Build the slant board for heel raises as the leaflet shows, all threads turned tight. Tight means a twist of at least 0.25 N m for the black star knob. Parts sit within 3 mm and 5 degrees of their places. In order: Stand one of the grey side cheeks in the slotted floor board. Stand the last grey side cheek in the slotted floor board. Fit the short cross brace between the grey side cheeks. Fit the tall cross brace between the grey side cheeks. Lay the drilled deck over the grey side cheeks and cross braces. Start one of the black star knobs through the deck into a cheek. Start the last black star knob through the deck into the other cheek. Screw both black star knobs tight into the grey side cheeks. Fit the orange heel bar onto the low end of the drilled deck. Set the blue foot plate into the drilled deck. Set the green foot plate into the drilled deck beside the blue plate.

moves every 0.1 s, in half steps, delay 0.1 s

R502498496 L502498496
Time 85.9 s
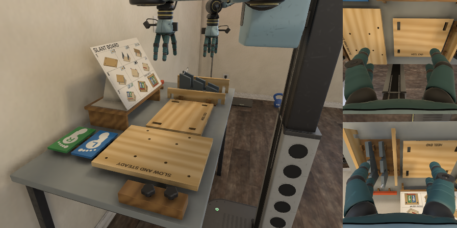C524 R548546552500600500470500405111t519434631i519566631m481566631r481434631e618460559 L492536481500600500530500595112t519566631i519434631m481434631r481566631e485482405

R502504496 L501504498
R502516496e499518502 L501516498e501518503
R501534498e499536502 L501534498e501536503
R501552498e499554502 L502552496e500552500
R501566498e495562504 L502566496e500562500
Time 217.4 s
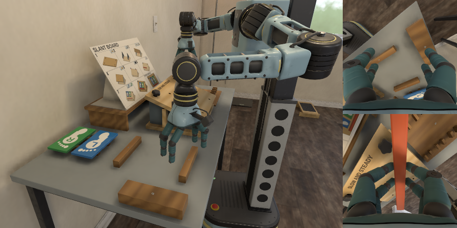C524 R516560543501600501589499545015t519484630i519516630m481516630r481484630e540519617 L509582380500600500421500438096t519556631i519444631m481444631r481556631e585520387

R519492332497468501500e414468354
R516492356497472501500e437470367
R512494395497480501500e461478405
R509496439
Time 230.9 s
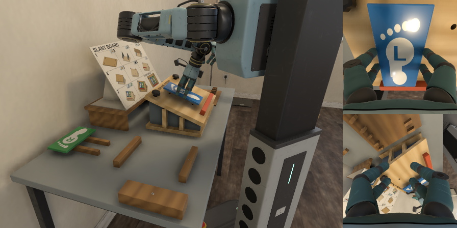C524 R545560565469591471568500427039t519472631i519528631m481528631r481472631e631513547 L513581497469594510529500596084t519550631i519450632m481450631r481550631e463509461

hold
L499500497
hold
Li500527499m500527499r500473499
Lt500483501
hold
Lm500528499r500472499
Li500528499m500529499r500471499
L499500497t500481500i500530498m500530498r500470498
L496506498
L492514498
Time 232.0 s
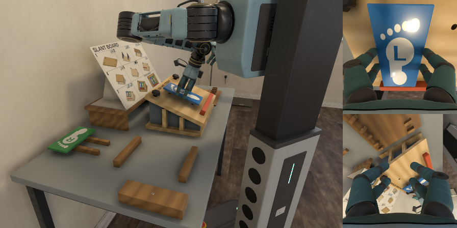C524 R545560565469591471568500427039t519472631i519528631m481528631r481472631e631513547 L513581496469595510529500596084t519550631i519450632m481450631r481550631e463509461

L492516498501498503500
L494516499
L496514500t500483501i500528499m500529499r500472499
L496514500500500500500
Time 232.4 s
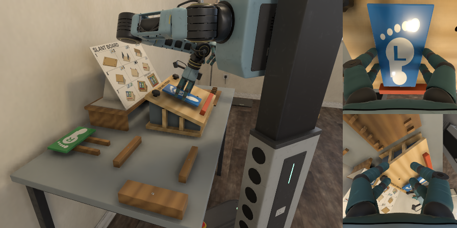C524 R545560565469591471568500427039t519472631i519528631m481528631r481472631e631513547 L511584496468594510529500596084t519550631i519450632m481450631r481550631e462510460

L494516499
L494516499
L496512500t500481500i500530498m500531498r500469498
hold
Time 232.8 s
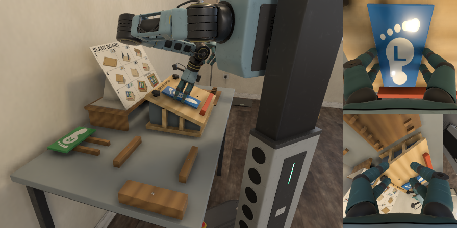C524 R545560565469591471568500427039t519472631i519528631m481528631r481472631e631513547 L510586497468594510529500596084t519550632i519450632m481450632r481550631e462512460

Lt500480500i500531498m500532498r500468498
L499500497
Lt500481500i500530498m500531498r500470498
hold
Lt500491501i500515501m500515501r500485501
L501496498t500499500i500499500m500500501r500499500
L506482497500498500500t500502500i500498500m500498500r500502500
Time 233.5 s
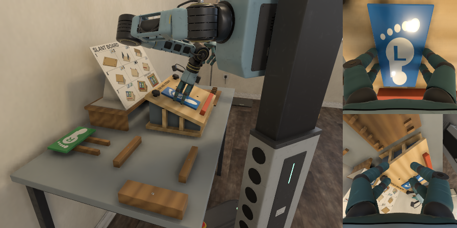C524 R545560565469591471568500427039t519472631i519528631m481528631r481472631e631513547 L510587497468594510529500596084t519550631i519450632m481450631r481550631e462512460

L515460494501496498500t500504500i500496500m500496500r500504500e502476508
L515432485504488497500e493470496
L506410473507474492500e482460474
L468406471509458489500t500501500i500498500m500498500r500502500
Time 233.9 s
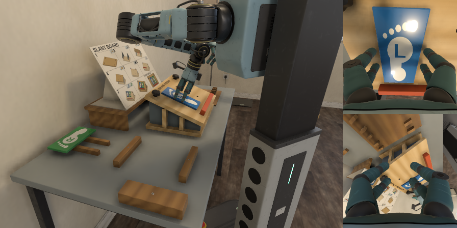C524 R545560565469591471568500427039t519472631i519528631m481528631r481472631e631513547 L511583496469594510527499596091t519554631i519446631m481446632r481554631e462509460

L417418477510448485500t500501500
L373436478511444483500
L345452470510448485500t500501500
L341464453509456487500
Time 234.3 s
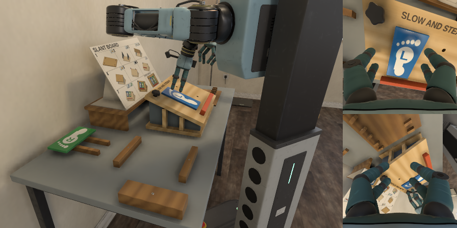C524 R545560565469590471568500427039t519472631i519528631m481528631r481472631e631513547 L502569493474596507503493600094t519555631i519444631m481444632r481555631e455504445

L343474436506462489500
L352482416505466491500
L362488399504468493500
L373496382504468493500
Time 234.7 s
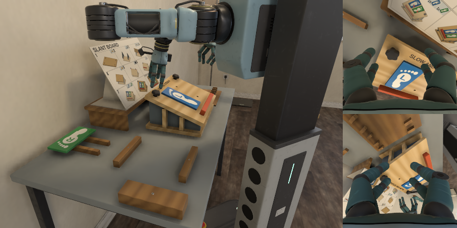C524 R545560564469591471568500427039t519472631i519528631m481528631r481472631e631513547 L477564485480598506479489597095t519556631i519444631m481444632r481555631e453504414

L388504367504466493500
L408516356504460493500e597518346
L429530347502454492500e607520365
L437544358503448490500e600518393
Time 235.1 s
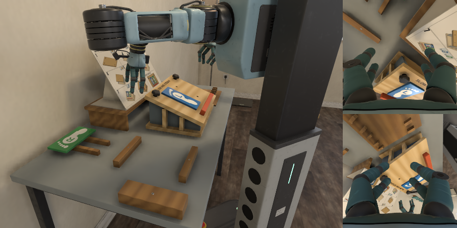C524 R545560564469591471568500427039t519472631i519528631m481528631r481472631e631513547 L458565466484598506461488591095t519556631i519444631m481444632r481555631e464507386

L429558381502444488500e573512430
L404564408502444488500e533508473
L376564434501446487500e491502509
L356562455501450489500e464504533
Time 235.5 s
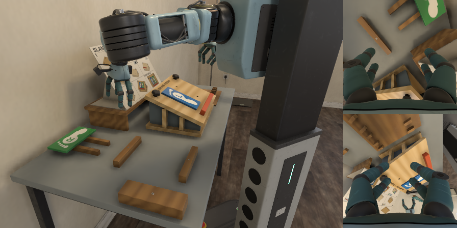C524 R545560564469591471568500427039t519472631i519528631m481528631r481472631e631513547 L447572446489599504436490576095t519556631i519444631m481444632r481555631e477509372

L345564470501450489500
L343564486500450491500
L344568501499450493500
L354576516498454495500
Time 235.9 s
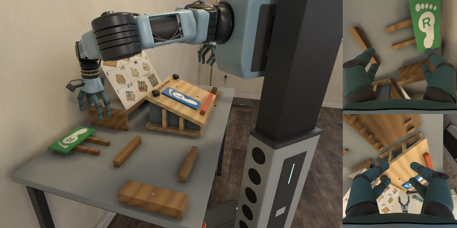C524 R544560564469591471568500427039t519472631i519528631m481528631r481472631e631513547 L424583440496600502417496555095t519556631i519444631m481444632r481556631e470509379

L368584523498458495500
L397590525496466498500
L433592518499478502500
L466576511
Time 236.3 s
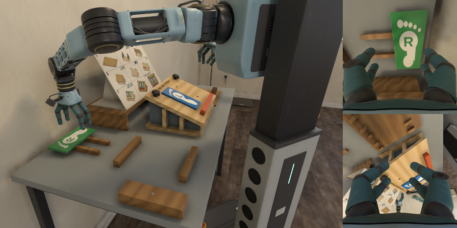C524 R544560564469591471568500427039t519472631i519528631m481528631r481472631e631513547 L402596442502600501406502534095t519556631i519444631m481444632r481556631e457508400

L488548505500496504500
hold
L502506501
hold
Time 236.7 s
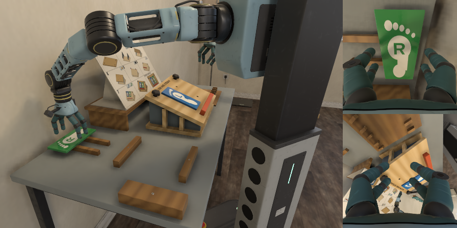C524 R545560564469591471568500427039t519472631i519528631m481528631r481472631e631513547 L398606444501600501404501529095t519556631i519444631m481444632r481556631e454511410

hold
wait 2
L504496500
L506496501
hold
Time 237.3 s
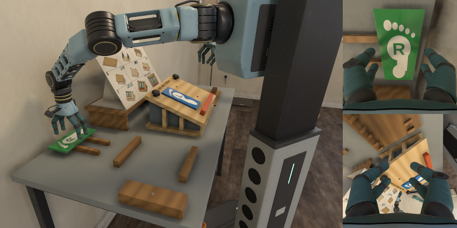C524 R545560564469591471568500427039t519472631i519528631m481528631r481472631e631513547 L398607444500600501404500529095t519556631i519444631m481444632r481556631e454511410

hold
hold
hold
L503522499
L503544499
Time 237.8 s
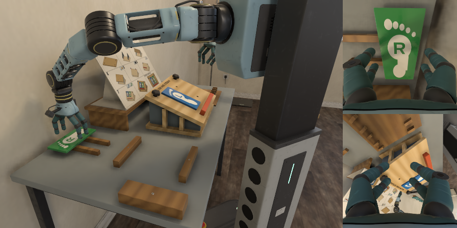C524 R545560564469591471568500427039t519472631i519528631m481528631r481472631e631513547 L398606444500600501404500529095t519556631i519444631m481444632r481556631e454510410

L503546499
hold
hold
hold
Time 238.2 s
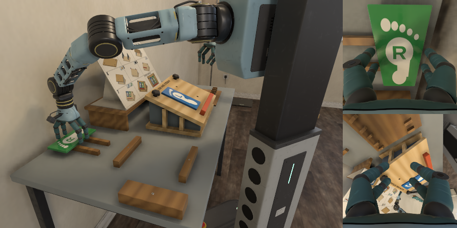C524 R544560565469591471568500427039t519472631i519528631m481528631r481472631e631513547 L398613444501600501404500529095t519556631i519444631m481444632r481556631e453513414

hold
hold
Lt500496500i500504500m500503500r500496500
hold
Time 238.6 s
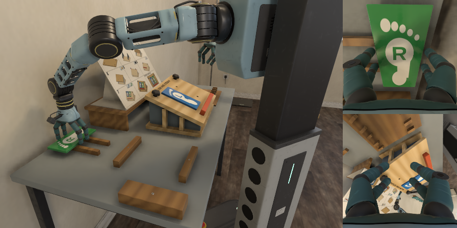C524 R545560564469591471568500427039t519472631i519528631m481528631r481472631e631513547 L398613444500600501404500529095t519556631i519444631m481444632r481555631e453513414

Lm500503500
Lt500496500i500504500m500503500r500496500
Lm500503500
Lt500501500i500499500m500499500r500501500
Lt500492501i500514501m500513501r500487501
Lt500481500i500530499m500529499r500471499
Lt500473498i500542495m500541496r500459495
hold
L504480500t500477499i500537496m500537497r500463496
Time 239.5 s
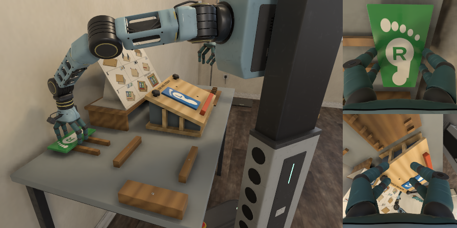C524 R544560564469591471568500427039t519472631i519528631m481528631r481472631e631513547 L398613444500600501404500529083t519549631i519450632m481450632r481549632e453513414

L505450498t500480500i500533498m500532498r500468498
L524422493t500483500i500529499m500528499r500472499
L561406481500500500500t500485501i500526500m500525500r500475500
L598406472t500486501i500524500m500523500r500477500
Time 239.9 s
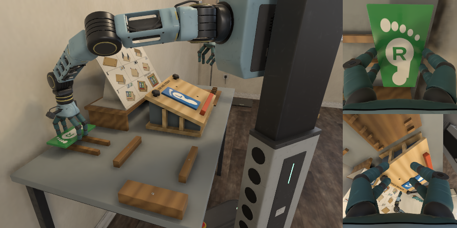C524 R544560565469591471568500427039t519472631i519528631m481528631r481472631e631513547 L399606444500600500404500529084t519549631i519450631m481449632r481549632e454511410

L628414463t500486501i500523500m500522500r500478500
L645420461t500484501i500525500m500524500r500475500
L652426461500502500500t500483500i500528499m500527499r500473499
L655428467500508500500t500482500i500529499m500528499r500472498
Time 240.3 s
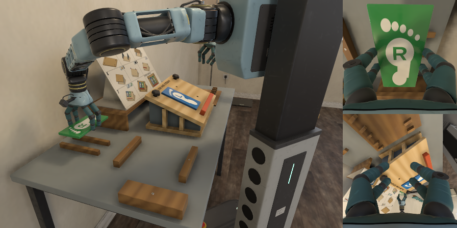C524 R545560564469591471568500427039t519472631i519528631m481528631r481472631e631513547 L418593438500600501404499530084t519550631i519450632m481449632r481550632e464508387

L658426478499514502500r500471498e589492414
L658426496498526504500e583496429
L658424516499536506500i500528499r500472499
L630422546499548506500
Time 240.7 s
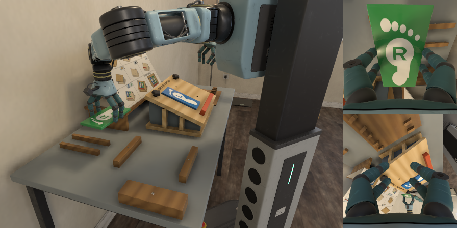C524 R545560564469591471568500427039t519472631i519528631m481528631r481472631e631513547 L442581435497600500407497538084t519550631i519450632m481449632r481549632e478507371

L583416585500560509500t500483500i500527499m500526499r500474499
L549420618499564511500
L538432642499562511500
L552450650497554510500
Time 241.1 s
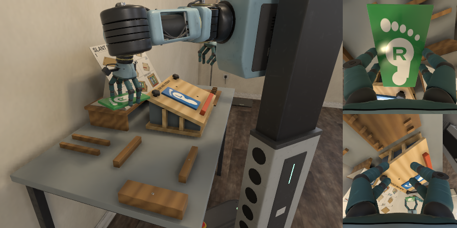C524 R545560564469591471568500427039t519472631i519528631m481528631r481472631e631513547 L456569448491600502424492564084t519550631i519450631m481449632r481550632e478506371

L572466647497546510500
L595478639498540508500
L614486629498538508500t500484500i500526499m500525499r500475499
L629494614498538508500
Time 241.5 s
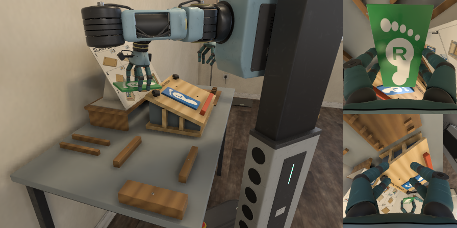C524 R544560564469591471568500427039t519472631i519528631m481528631r481472631e631513547 L466563471486599502443490581084t519550631i519450631m481449632r481550632e460505392

L641502601497540510500e456496691
Re497498501 L652510584494544511500e480494697
Re496508500 L660516566493550512500t500485500i500525499m500524500r500476499e503492701
L659520560492558514500i500524500
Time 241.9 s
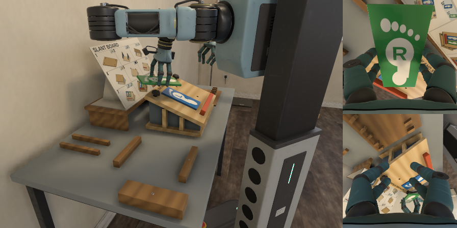C524 R545560565469591471568500427039t519472631i519528631m481528631r481472631e631513547 L488564488481598503463490592084t519550631i519450631m481449632r481550632e452505421

L647524565491566516500m500523500r500477500
L629524585489568517500t500486501
L611524609490564515500
L592528626491558513500i500522500m500522500r500478500
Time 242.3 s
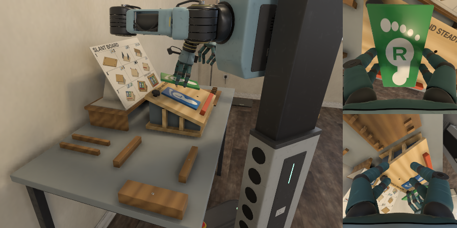C524 R545560565469591471568500427039t519472631i519528631m481528631r481472631e631514547 L510567499473596505497494600084t519550631i519450631m481449632r481550632e458504453

L576538631491552511500i500524500m500523500r500477500
L550554612495542509500t500484500i500526499m500525500r500475499
L522570581499530506500
L500566546
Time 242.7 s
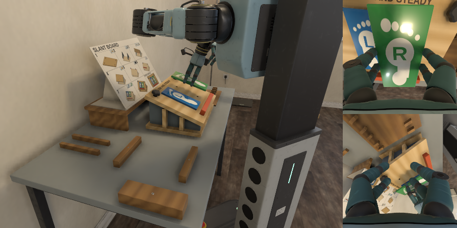C524 R545560565469591471568500427039t519472631i519528631m481528631r481472631e631514547 L522574519469595508524500597084t519550631i519450631m481449632r481550632e473507474

L492546518502508501500
L493524505
Lt500485501i500524500m500524500r500476500
hold
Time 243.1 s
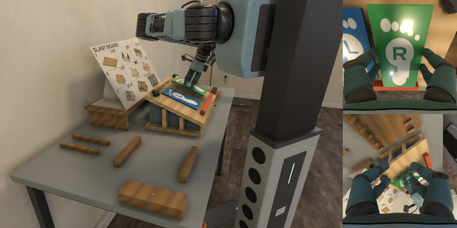C524 R545560565469591471568500427039t519472631i519528631m481528631r481472631e631514547 L521581523468594510529500596084t519550631i519450631m481449632r481550632e477510477

Lt500486501i500523500m500523500r500477500
Lt500485500i500525499m500524500r500476499
L499498497t500483500i500527499m500526500r500474499
L497498496
L496498495
hold
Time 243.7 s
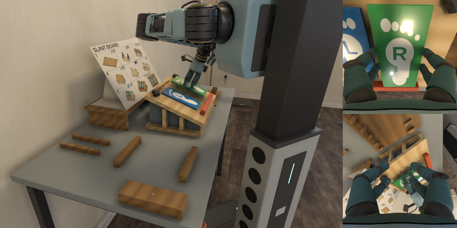C524 R545560565469590471568500427039t519472631i519528631m481528631r481472631e631514547 L521581523468594510529500596084t519550631i519450631m481449632r481550632e476510477

Lt500484500i500526499m500525500r500475499
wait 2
L498506499t500485501i500524500m500524500r500476500
L496514500499500502500
L493518501t500486501m500523500r500477500
